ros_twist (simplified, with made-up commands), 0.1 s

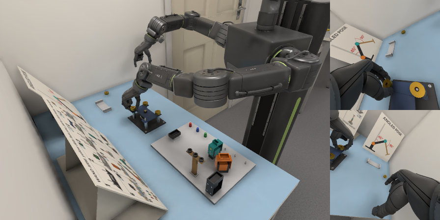R 473 -340 151, 0 0 -100, 100 0 0, 42, tips 13 2 105, 12 76 106, 5 37 62, -8 34 56, -18 33 50. L 577 -105 54, -1 0 -100, -90 44 1, 16, tips 13 -23 104, 20 -51 106, 5 -52 105, -8 -36 47, -19 -35 43. Base. Camera 634 656 557, -21 -79 -57, -96 29 -4

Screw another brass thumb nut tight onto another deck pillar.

right_twist: {linear: {x: 0.000, y: 0.000, z: 0.000}, angular: {x: 0.00, y: 0.00, z: 0.00}}
right_gripper: {position: 0.042}
right_thumb: {thumb_x: 0.000, thumb_y: 0.000, thumb_z: 0.000}
right_index: {index_x: 0.000, index_y: 0.000, index_z: 0.000}
right_middle: {middle_x: 0.000, middle_y: 0.000, middle_z: 0.000}
right_ring: {ring_x: 0.000, ring_y: 0.000, ring_z: 0.000}
right_little: {little_x: 0.000, little_y: 0.000, little_z: 0.000}
left_twist: {linear: {x: -0.001, y: 0.000, z: -0.003}, angular: {x: 0.04, y: -0.09, z: -1.78}}
left_gripper: {position: 0.001}
left_thumb: {thumb_x: 0.000, thumb_y: 0.000, thumb_z: 0.000}
left_index: {index_x: 0.000, index_y: 0.000, index_z: 0.000}
left_middle: {middle_x: 0.000, middle_y: 0.000, middle_z: 0.000}
left_ring: {ring_x: 0.000, ring_y: 0.000, ring_z: 0.000}
left_little: {little_x: 0.000, little_y: 0.000, little_z: 0.000}
cmd_vel: {linear: {x: 0.000, y: 0.000}, angular: {z: 0.00}}
